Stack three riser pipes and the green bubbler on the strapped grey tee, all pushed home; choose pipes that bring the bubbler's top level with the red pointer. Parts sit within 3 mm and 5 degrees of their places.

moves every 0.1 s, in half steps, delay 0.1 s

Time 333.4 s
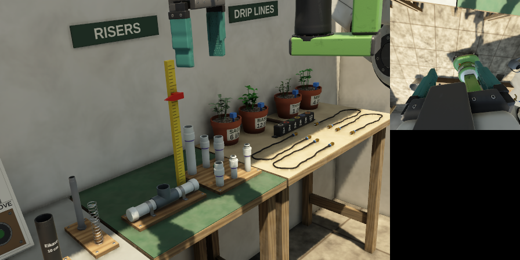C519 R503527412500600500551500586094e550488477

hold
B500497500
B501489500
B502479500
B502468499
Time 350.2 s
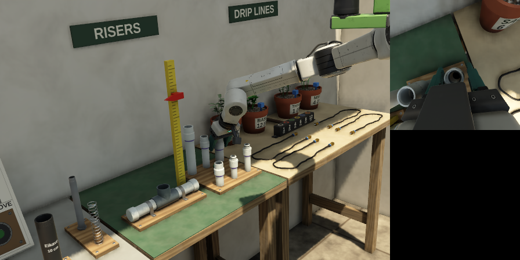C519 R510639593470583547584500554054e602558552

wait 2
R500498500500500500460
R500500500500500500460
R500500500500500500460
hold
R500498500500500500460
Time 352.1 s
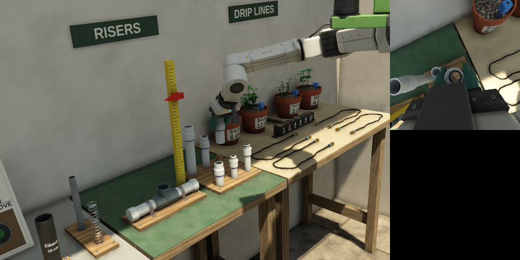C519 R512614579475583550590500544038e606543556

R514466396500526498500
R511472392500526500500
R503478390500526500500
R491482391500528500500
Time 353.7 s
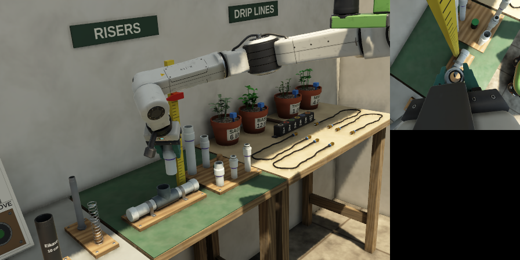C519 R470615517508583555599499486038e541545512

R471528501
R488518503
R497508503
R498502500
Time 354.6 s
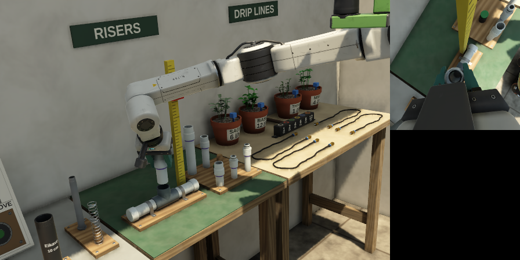C519 R466620517507583555599500487038e539547506

R497508495
R500508498
R500512500
R500520500
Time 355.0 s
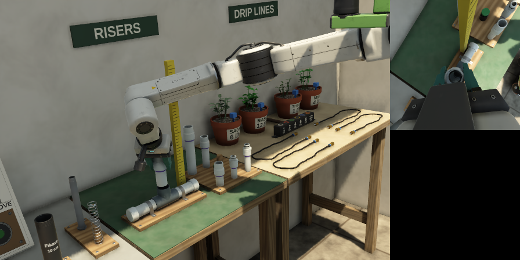C519 R466622517507583555599500487038e538548505

R500528500
R500532500498500500500
R500534500
R500538502
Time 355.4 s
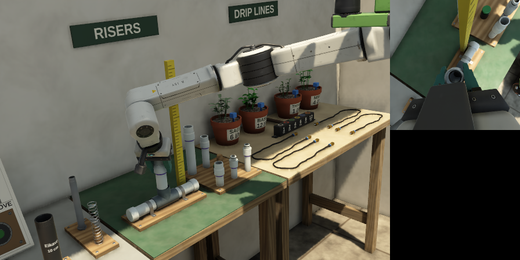C519 R466624517507584555599500487039e538549503

R502540501
hold
hold
R500526500
R500512500500500500500
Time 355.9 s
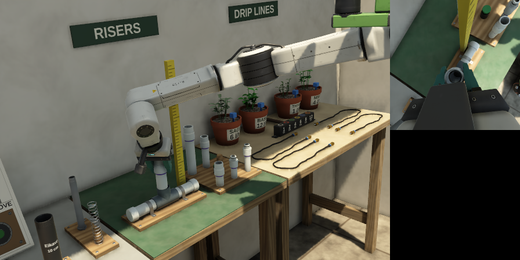C519 R466624517507583555599500487038e538549503

R500496500
R500482500502500501500
R500474500
R501478498
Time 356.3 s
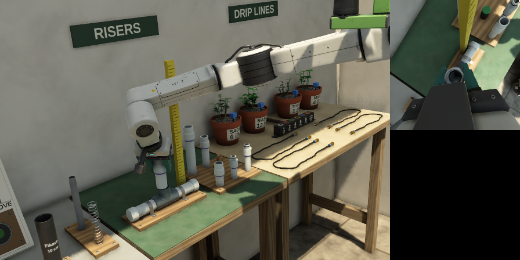C519 R465622517507583556599501487038e538548505

R502488500
R500494500
hold
hold
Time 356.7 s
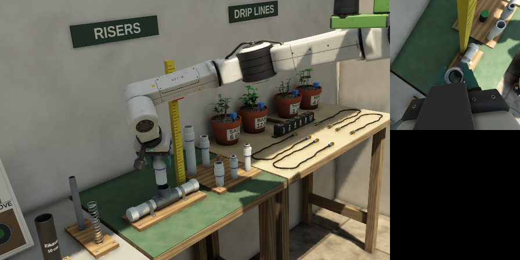C519 R466620517507583556599501487038e538547505

hold
R502506500
R502512500
R502518500
R502520500498500499500
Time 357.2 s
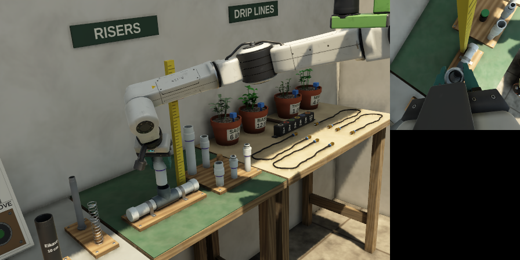C519 R466621517507583556599501487038e538548505

R500528502494500499500
R501532504492500502500
R500532502
R500536502
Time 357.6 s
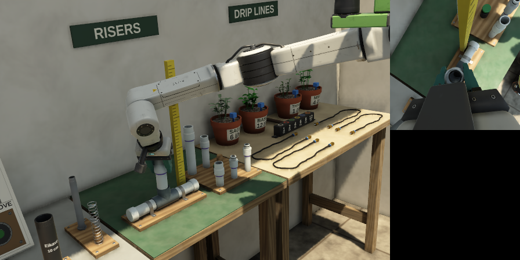C519 R466624517507585552599501487039e539549505

hold
hold
R502512500504500499500
R501492498506500499500
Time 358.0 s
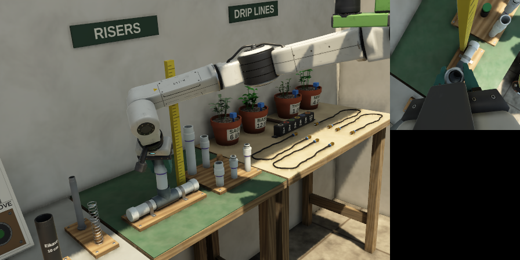C519 R466624517507585552599501487038e539549505

R501478498506500499500
R500470500
R500480500502500500500
R500490500
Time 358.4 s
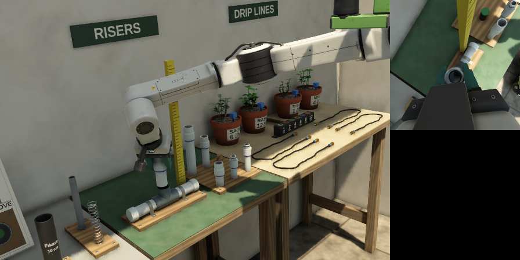C519 R466620517507583555599500487038e538547505

hold
hold
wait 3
R502500500
hold
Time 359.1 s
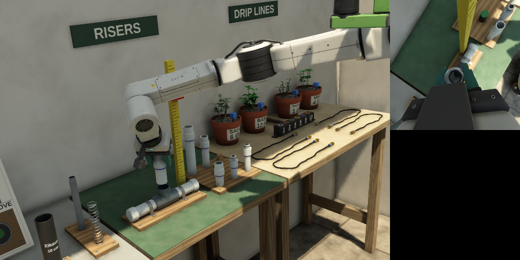C519 R466620517507583555599500487038e538547505

hold
R500500500
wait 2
R500500498506500501500
R500500498514500499500
R500498498514500497500
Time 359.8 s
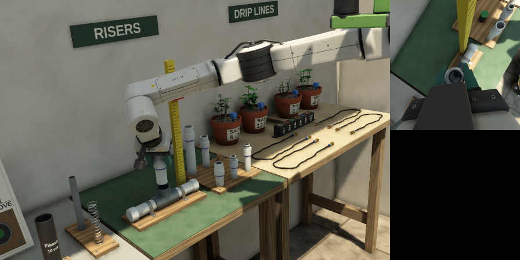C519 R466620517507581558599501487038e537547503

R500498498510500498500
hold
hold
hold
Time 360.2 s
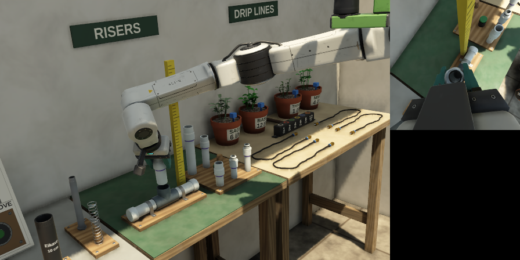C519 R466620517508577563599500487038e536547501

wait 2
R502508500
R504516501
R502522501
R500520502
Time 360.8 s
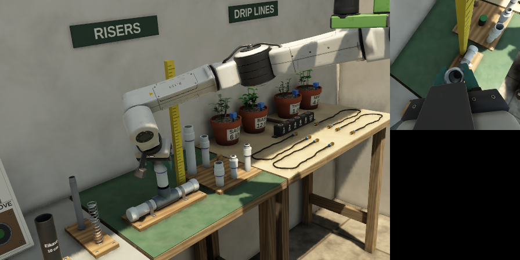C519 R466623517509577563599500487038e536549500

R500526500
R502530500
R501526498
R501522498
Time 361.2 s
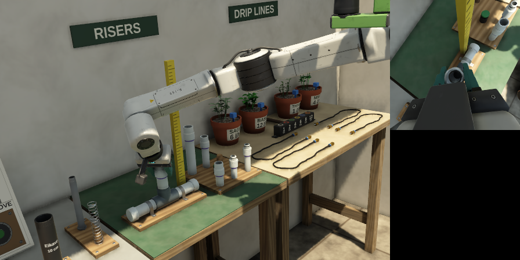C519 R466626517508577563599500487039e536551498

hold
hold
R502510500
R502496500
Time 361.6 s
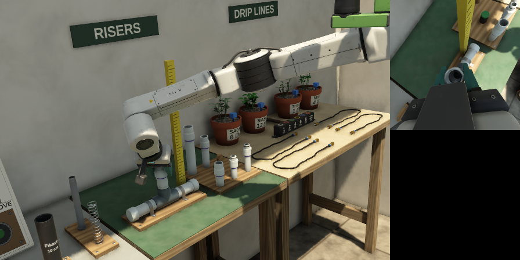C519 R466626517509577563599500487038e536551498

R502478500
R502464500
R501462498
R502480500
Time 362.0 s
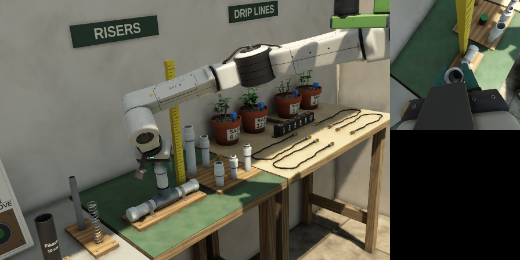C519 R466621517508578563599500487038e536548501

R500488500
hold
hold
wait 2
R498508500
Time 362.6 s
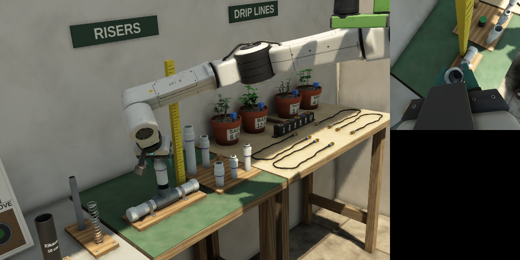C519 R466620517508577563599500487038e536547502

R498516500
R498522500
R499522502
R500526500
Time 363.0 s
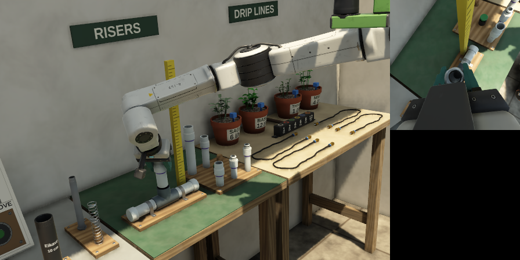C519 R466624517509577563599500487038e536549499

R500530500
R500528500
R500520498
hold
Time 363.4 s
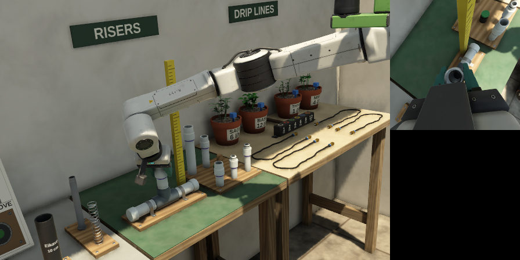C519 R466627517509577563599499486039e536551497

hold
R500506500
R500492500e506502515
R500476500
R500460498
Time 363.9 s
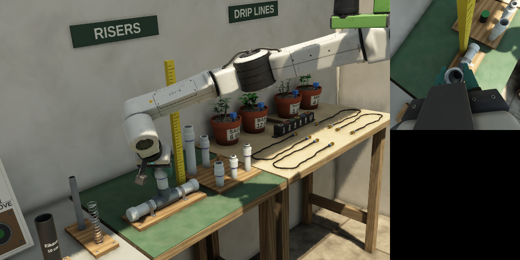C519 R466627517509577563599499486038e536551499

R498458499
R500478500
hold
R500494502
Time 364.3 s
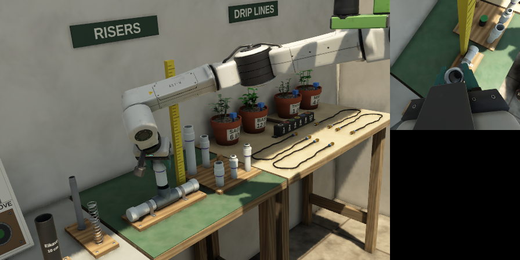C519 R466620517508578563599500487038e536548501

hold
R500498500
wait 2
R501508498
R503518497
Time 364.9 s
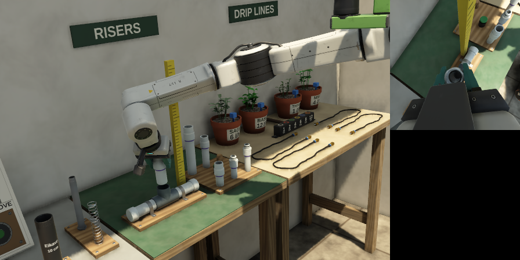C519 R466620517508577563599500487038e536548501

R503522497
R502522500
R500526500
R500532500
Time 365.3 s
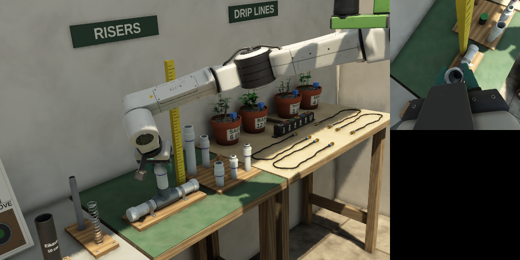C519 R466625517508577563599500487038e536551499

R500526498
R500522498
R501524498
hold
